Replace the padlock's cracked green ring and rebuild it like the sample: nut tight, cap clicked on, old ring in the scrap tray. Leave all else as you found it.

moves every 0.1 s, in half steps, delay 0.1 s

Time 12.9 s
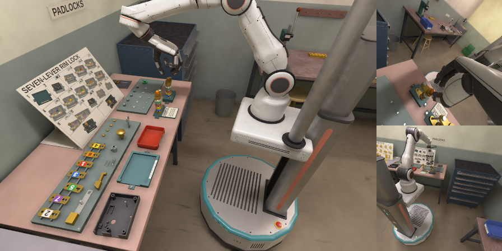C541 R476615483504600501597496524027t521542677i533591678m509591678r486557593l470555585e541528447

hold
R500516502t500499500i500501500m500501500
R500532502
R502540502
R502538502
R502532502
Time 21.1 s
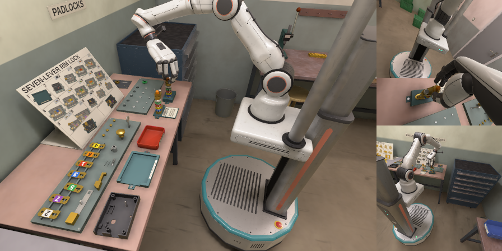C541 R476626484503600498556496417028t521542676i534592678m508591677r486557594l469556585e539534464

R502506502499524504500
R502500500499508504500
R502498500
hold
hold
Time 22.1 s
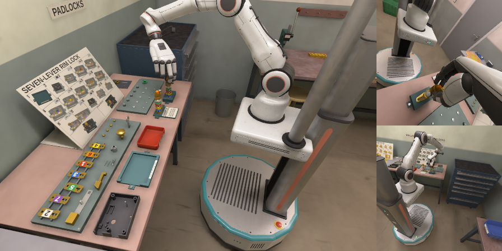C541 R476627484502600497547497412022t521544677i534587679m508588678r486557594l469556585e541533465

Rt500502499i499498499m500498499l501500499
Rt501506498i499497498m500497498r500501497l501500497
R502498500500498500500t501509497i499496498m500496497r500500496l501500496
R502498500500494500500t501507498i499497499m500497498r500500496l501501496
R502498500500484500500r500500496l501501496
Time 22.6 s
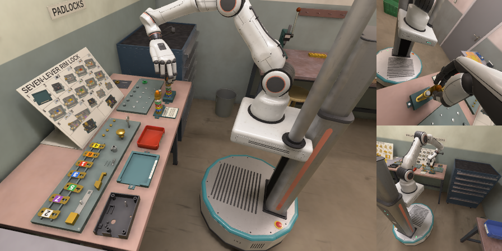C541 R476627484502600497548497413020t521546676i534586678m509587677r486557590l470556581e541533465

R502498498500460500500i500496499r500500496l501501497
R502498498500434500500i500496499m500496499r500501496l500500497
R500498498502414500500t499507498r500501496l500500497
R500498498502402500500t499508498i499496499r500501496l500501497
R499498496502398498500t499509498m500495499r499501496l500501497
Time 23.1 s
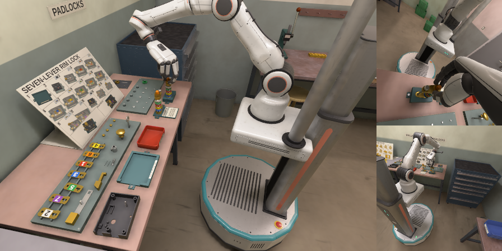C541 R476627484502600498595498469019t522546676i534585678m508587678r486558583l470558575e535535458

R501498496504398497500t500510497i499495499m500495498l500501497
R504498497504398497500r499502498l500501498
R504498497504396497500l500501499
R502498498502396500500r500502499
R504498497502396500500
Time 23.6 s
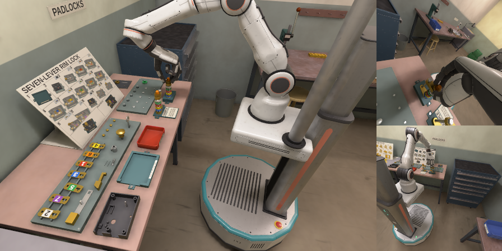C541 R476627483503600501585497553019t522546676i534585678m508587678r486560580l469559573e543525444

R506498497502398500500
R504498497502398500500
R504498499502396502500
R506496501502398502500t498510498
R508496501500402502500
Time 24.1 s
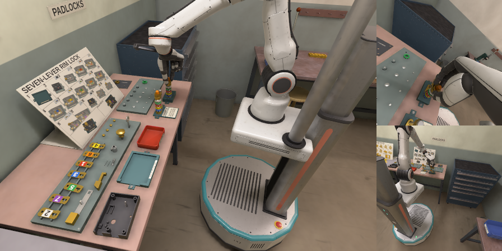C541 R476627483501600503503497600019t522546676i534585678m508587678r486561580l469559573e569512438

R506498501500406502500
R506498501500416502500
R506498501500428502500
R506500501498434502500
R504500501499454504500
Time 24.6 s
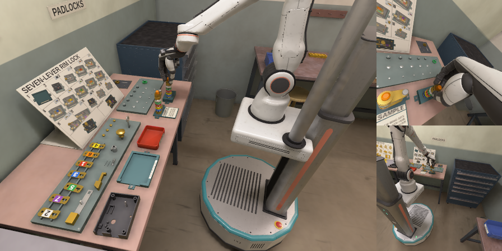C541 R476627483499600502433498574019t521546676i534585678m508587677r486561580l469559573e588508437

R503498504501480504500
hold
hold
R502498502498502500500i499496499m500496499
R502494502500510500500t500505499i500498500m500498500
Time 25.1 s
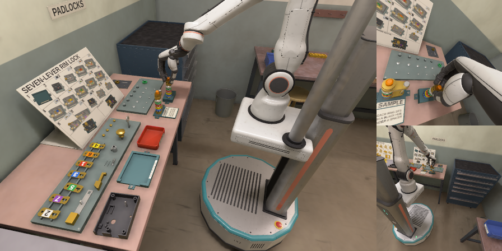C541 R476626483498600502427497568019t521546676i534585678m508587678r486561580l469559573e589508437

R502492502500522500500t500499500i500500499m500500499
R500492500500544500500i500501500m500500499
R500492498500564500500t500498500i500502500m500501499
R498494498500580500500t500499500i500502500m500503500
R498498498500590500500t500497500i500503500m500504501
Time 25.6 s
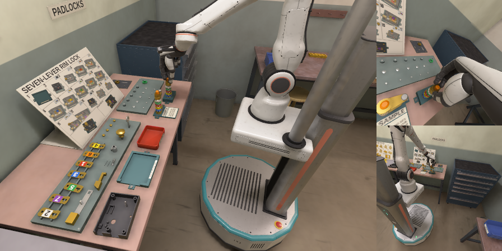C541 R476625483498600503467497594023t521543677i534587678m509589677r486561580l469559573e581509437

R498500498500594498500i500504500m500502501r500499502l500499502
R500502498499596496500m500501500r500498506l500500504
R500502500499596496500r500499505l500498504
R500502500498596498500i499501500r500498509l502496505
R500502500498596498500l501497505
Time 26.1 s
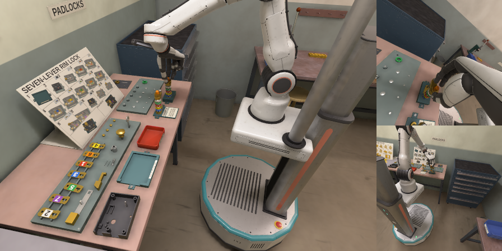C541 R476624483500600503555497584028t521541677i534591678m509591678r486558587l469556578e555518439

R500504502497596496500r500499506l501500503
R500504502498598498500r500500503l501500503
R500502502498598500500
R502502502496596501500l500500503
R503502504496598501500
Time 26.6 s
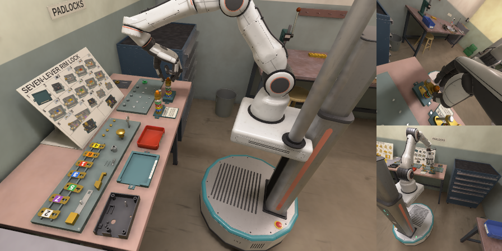C541 R476625483503600502600497507029t521541677i533592678m509591678r486557593l470555583e537531450

R503500504496596501500
R503500504496596501500
R502500502496596503500
R504500501496594503500
R504504501496576503500
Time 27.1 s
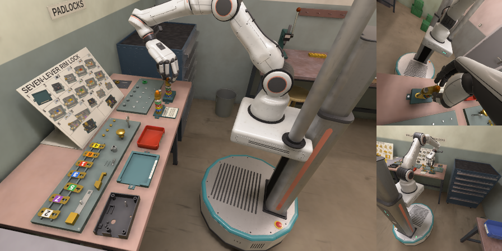C541 R476625484504600499566497425029t521541677i533592678m509591678r486557593l470556584e538535462

R502508502496550503500
R502506500499526504500
hold
hold
hold
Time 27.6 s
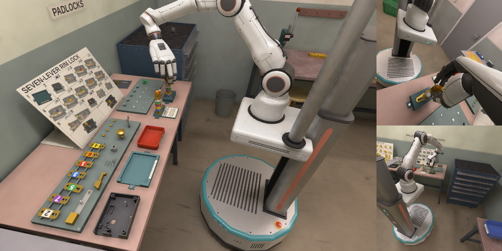C541 R476627484502600497547497412029t521541677i533592678m509591678r486557593l470556584e541533465

hold
Rt500505500i500495500m500496500
hold
Rt500505500i500495500m500496500
Rt501502500i500499500m501500500
Rt501505498i500499499m500499499r500500498l501500498
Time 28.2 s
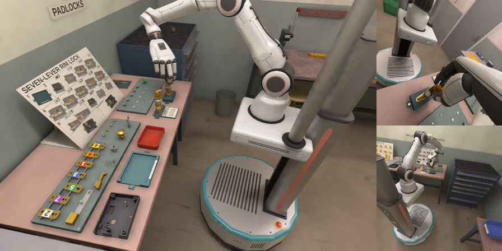C541 R476627484501600497547497412022t521544677i533587678m509588678r486557593l470556584e541533465

Rt501508498i500498499m500498499r500500496l501501496
R502498500500498500500t501507498m500497499r500500496
R502498500500492500500t501507498i499496499m500496499r500500496l501501496
R502498500500476500500r500500496l501501497
R502498500500448500500r500501496l500501497
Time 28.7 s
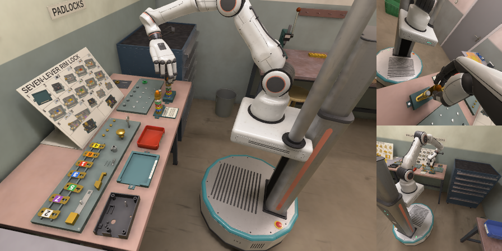C541 R476627484502600497551497414020t522546676i533586678m509588678r486557588l470557579e540534464

R500498498500424500500t499507498r500501496l500501497
R499500496502408498500t499508498i500496499m500496498r499501496l500501497
R499498496504400497500t499510498i500495499r499501496l500501497
R502498498504398497500m500496498l500501497
R502498498502396498500r500502497l500501498
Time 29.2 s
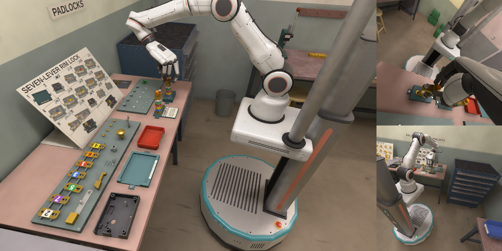C541 R476627484502600499597497476019t522546676i534586678m509587677r486559582l469559574e535534454

R504498497502396498500t499510497
R504498497504396499500r500502499
R504498497504398499500
R504498499502398500500
R504498499502398500500
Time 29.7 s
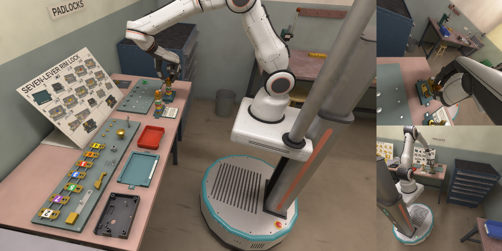C541 R476627483502600502574497567019t522546676i534586678m509587677r486561580l469560573e549521441

R504498499502398500500
R506498501502396502500
R506498501500398502500
R506498501500404502500
R506498501500410502500
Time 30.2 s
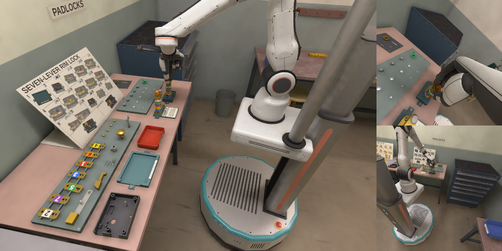C541 R476627483501600503487497599019t522546676i534585678m509587677r486561580l469560573e576510438

R506498501500420502500
R506498501501432504500
R504498501501440504500
R505498503500462502500
hold
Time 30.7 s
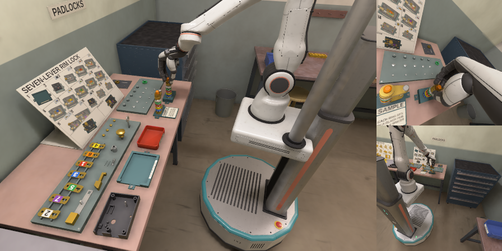C541 R476627483498600503429497570019t522546676i534586678m509587677r486561580l469560573e589508437

R502498502
hold
R502498502498502502500t498506498i499497499m500498499
R502494502500510502500t499502500i500499500m500499500
R502490500500522500500t500499500i500501500m500501500
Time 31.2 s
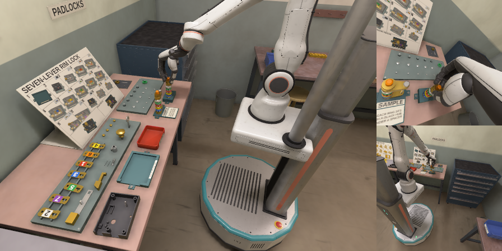C541 R477626483497600502429496571020t522545676i534586678m509588677r486561580l469560573e589508437

R500492498500542500500i500501500
R498494500500564500500t501499500i500502500m500502500
R498496500500580500500t501498500i500502500m500503500
R498498498500588498500i500502500m500502500
R498500498500592498500t500498500i500503500r500499502l500499502
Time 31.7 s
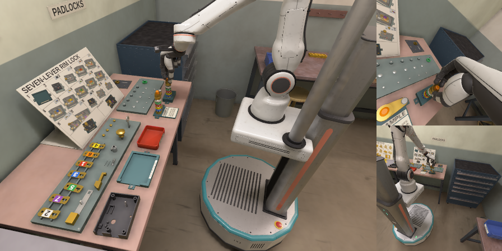C541 R476625483498600503476496597025t522543677i534589678m509590677r486561580l469560573e577510437

R498502498500596498500r500498506l501497507
R500502500497598496500t499499500m500501501r500498505l500498504
R500502500497596496500r500498509l501497505
R500502500498598498500l501498504
R500504500498598498500r500499506l501498504
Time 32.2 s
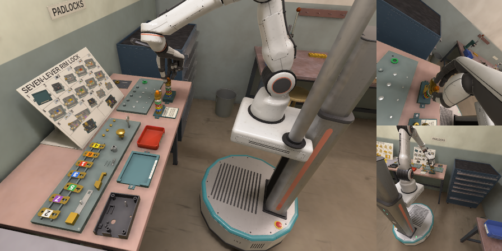C541 R476624483501600503561497579028t522542677i534591678m509591678r486557589l469556579e550520441

R500502502498598498500l501500503
R501502504496596499500r500500502
R503502504496596499500l500501502
R503502504496596501500
R502502502498596500500
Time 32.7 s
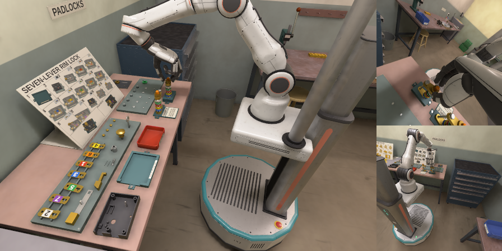C541 R476625483504600501600496498029t521542677i534591678m509591678r486557594l470555584e535533453

R503500504498596500500
R503500504496598503500
R505500503497594505500
R505504503496576503500
R502508502496550503500
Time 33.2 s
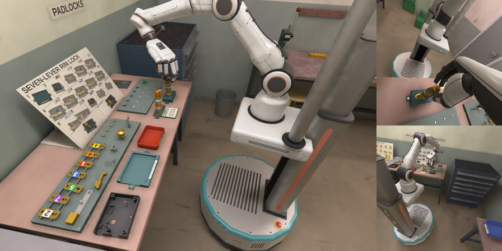C541 R476625484504600499561497421029t521542677i534591678m509591678r486557594l469556584e539534464

R502506500499526504500
hold
R502498500
hold
Rt500502500i499497500m500497500
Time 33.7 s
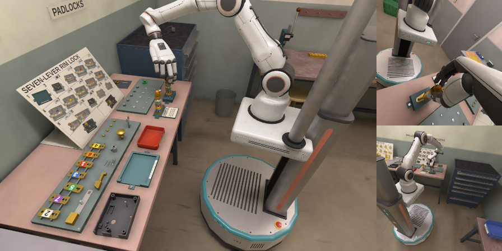C541 R476627484502600497547497412028t521542677i534591678m509591678r486557594l470556584e541533465

Rt500505500i499494500m500495500
Ri500494500m500494500
Rt500504500m500499500
Rt500503499i500499499m500498499r500500499
Rt501507498i499497499m500496498r500500496l501501497
Ri499497499l501501496
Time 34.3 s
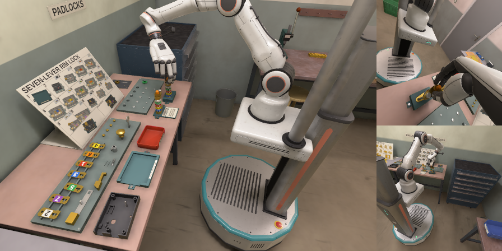C541 R476627484502600497547497412021t522545677i534586678m509588678r486557593l470556584e541533465

R502498500500494500500t500508498i499496499m500494498r500500496
R502498500500486500500r500500496l501501497
R502498500500462500500r500500496l501501497
R502498500500436500500r500501496l500501497
R500500498502416500500t500509498i500496499r499501496l500500497
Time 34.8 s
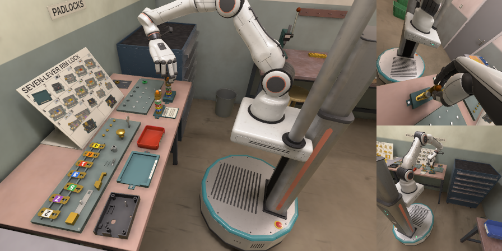C541 R476626484501600497565497424020t522545677i533585678m509587678r486557586l470557578e538535462

R499500496502404498500t500510498i499495499m499494498r499501496l500501497
R499498496502398498500t500511497r500501496l500501497
R501500496502398498500r500501497l500501497
R503500495504396497500i499495498r500502498
R503498495504396497500
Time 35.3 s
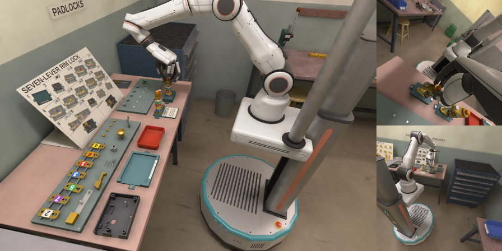C541 R476627484503600499600498505019t522546677i533585678m508587678r486559581l469559573e537531449

R504498497502398500500r499502499
R504498497502396500500
R504498497502398500500
R504498497502396500500
R506498499502398502500
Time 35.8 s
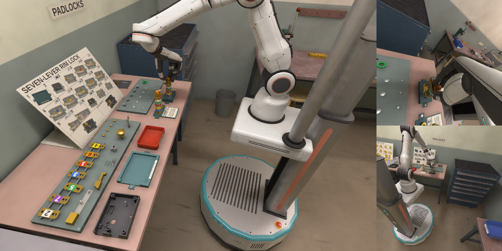C541 R476627483502600502543497590019t523546677i533585678m508587678r485560580l469559573e557517439

R506498499502398502500
R506498499502400502500
R506498501500406502500
R506498501500416502500t498511497
R506498501500428502500
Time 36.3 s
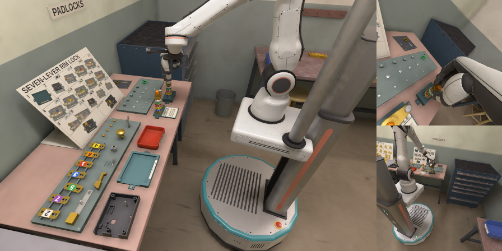C541 R476626483500600503462497593018t523546677i533585678m508586678r485560580l469559573e582509437

R506500501498434502500
R505500503499450504500
R505498503501476504500
hold
R502500502
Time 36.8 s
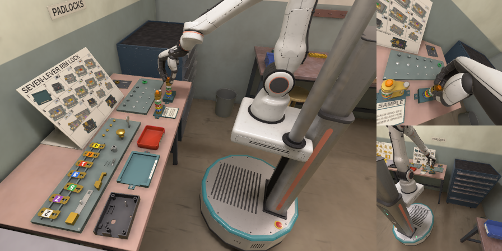C541 R476626483498600503427497568019t522546676i533585678m508587678r485560580l469559573e589508437

Rt497507498i500497499m501496498r500501499
R502496502498506500500t499504499i500499500m500498499
R502492502500514500500t501500500i499500500m499500500r500499500
R500492500500532500500t501499500i500501500m499500500r500499500
R500492498500554500500t501499500i500502500m500501500
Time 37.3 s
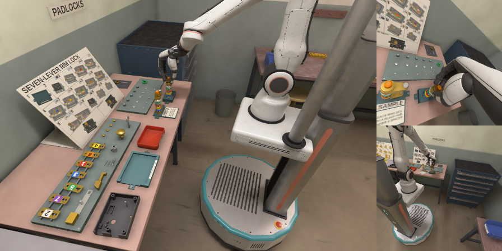C541 R477626483498600503433497574021t522544677i533586678m508587678r486560580l469559573e588508437

R498494500500574500500t500499500i500502500m500503500
R498498500500586500500t500498500i500502500m500504500
R498500498500590498500i500503500
R498500498500594498500i500502500
R498500498500596498500t500499500i500502500r500499506l501498505
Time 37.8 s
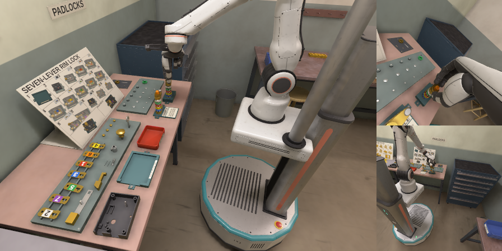C541 R476624483499600503502497600027t522542677i534590678m508591678r486560580l469559573e569512438

R500502500497598496500t499499500m501501500r500498505l500498504
R500502500497598496500r500498510l501498508
R500502500498598498500
R500502500498596498500r500500506l501499506
R502502502498596498500r500500503
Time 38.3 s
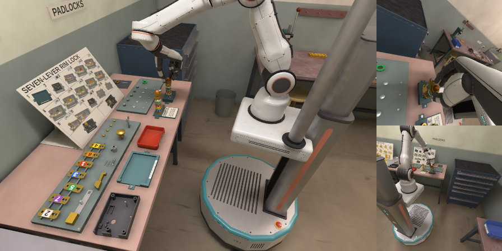C541 R476624483502600503581497558029t521541677i534591678m509592678r486557591l470556582e544525444

R502502502496596499500r500500502
R502502502496596501500
R501502504498596500500r500500501
R503500504498598500500
R503500504496598503500l500500501
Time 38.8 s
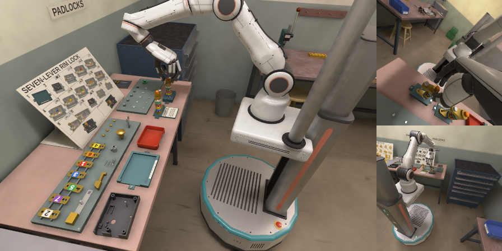C541 R476625484504600501596496471029t521541677i534591678m509592678r486557594l470556584e535536457

R505500503496596503500
R503502504496586503500
R502504502497562505500
R502506500499538504500
hold
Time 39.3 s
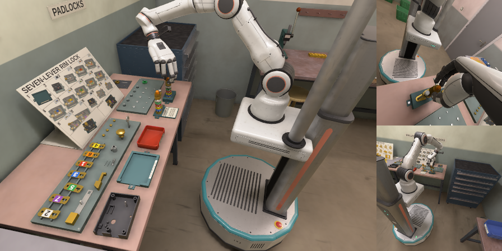C541 R476626484503600498548497412029t521541677i534591678m509592678r486557594l469555585e540533464

hold
R502498500498500502500
hold
Rt500506500i500495500m500494500
hold
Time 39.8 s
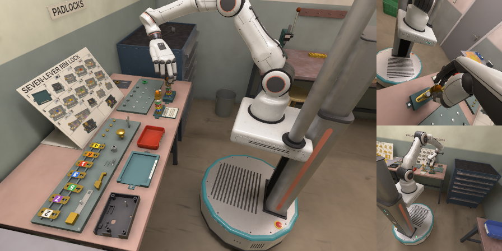C541 R476627484502600497547496412029t521541677i534591678m509592678r486557594l469555585e541533465

Rt500505500i500495500m500494500
R502498500t500503499i500499500m500499499r500500499l501500499
Rt501507498i499498499m500497498r500500496l501501497
Rt501511496i499497498m500496497l501501496
R502498500500498500500t501507498i500498499m500497498r500500496l501501496
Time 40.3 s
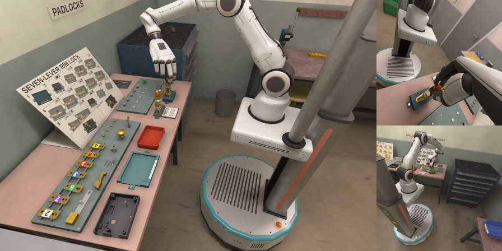C541 R476627484502600497547496412020t522546676i533586678m509588678r486557591l470556582e541533465

R502498500500492500500t500506498r500500496l501501496
R502498498500476500500r500500496
R502498498500448500500i499497499m500495498r500501496l500501497
R500498498500424500500t500507499r500501496l500501497
R499498496502408500500t499508498i499496499r499501496l500501497
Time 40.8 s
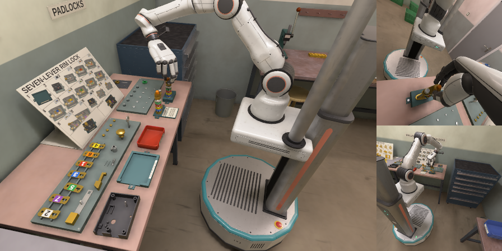C541 R476627484502600497576497435019t523546676i533587678m509587677r486558584l470558576e537535462

R500498498502402500500t499509498i499495499r499501496l500501497
R502498498502398498500t498510497l500501497
R502498498504396497500r500502498
R504498497504398499500
R504498497504398499500r500502499
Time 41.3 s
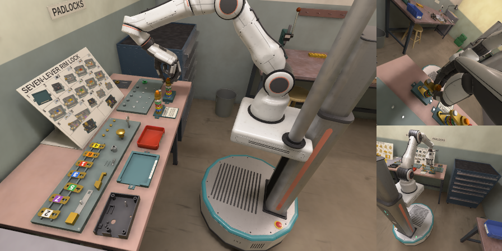C541 R476627483502600500597498524019t522546676i533586678m509587677r486560580l469559572e539529448

R504498497504396497500
R504498497502396498500
R504496499502396500500
R506496499502398502500
R506498501502398502500
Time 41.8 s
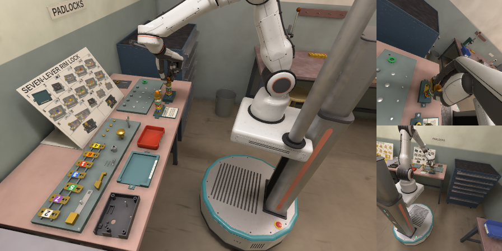C541 R476627483502600503534497594019t522546676i533586678m509587677r486561580l469559572e560515439

R506498501500400502500
R506498501500402502500
R506498501500408502500
R506498501500422502500
R506498501500432502500
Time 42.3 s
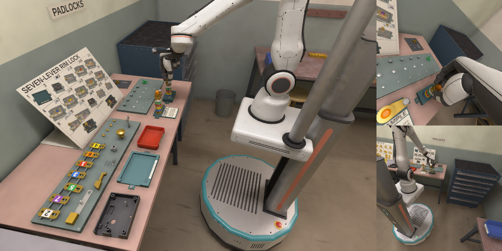C541 R476627483500600503450498586019t522546676i533586678m509587677r486561580l469559572e584509437

R504498501500440502500
R503498504501464504500
R503498504499488504500
Rt498510497
hold
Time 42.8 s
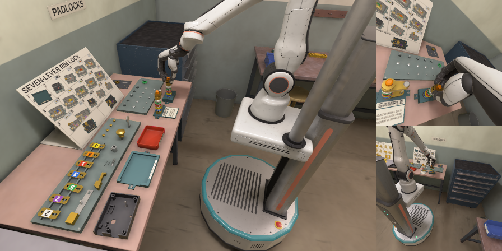C541 R476626483498600502427497568019t522546676i533586678m509587677r486561580l469559572e589508437

R502498502500502500500t498506498i500497499m500498499
R502494502500510500500t500502500i500499500m500499500
R502490500500522500500t501500500i500501500m500501500
R500490498500542500500t501499500i500502500
R500494498500564500500t500499500i500502500m500502500
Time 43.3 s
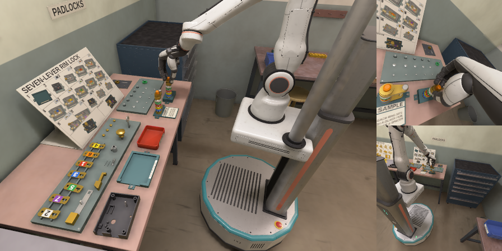C541 R477625483498600502441497581022t522545677i534588678m509588677r486561580l469559572e588508437

R498496500500578500500t500498500i499502500m500503500
R498498500500586498500m500502500
R498500498500590498500i500502500r500499501l500499501
R500502498500594498500t500499500r500499502l500498505
R500502500499596496500m500501500r500497509l500498504
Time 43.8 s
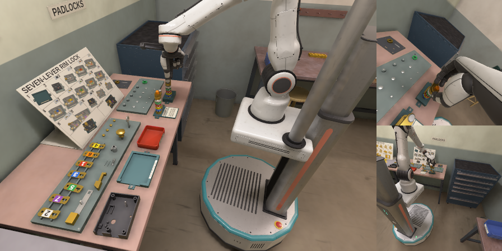C541 R476624483499600504518497598027t522543677i533591678m509591678r486560581l469558574e567513438

R498502500497598496500r500499507l501498507
R498504500498598498500t500499500r500499504l501500505
R500502500498598498500r500500503l500500504
R502502502498596498500l500500502
R503502504498598498500r500500503l500500502
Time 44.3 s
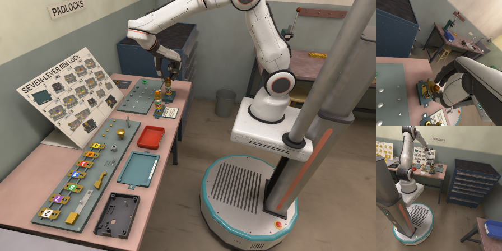C541 R476624483502600503590497544028t522542677i533591678m509592678r486558590l469557582e543526444

R502502502496598499500r500500503l501500502
R502502502496598501500
R503502504496596501500r500499502l501499501
R503500504496596503500
R503500504496598503500l500499501
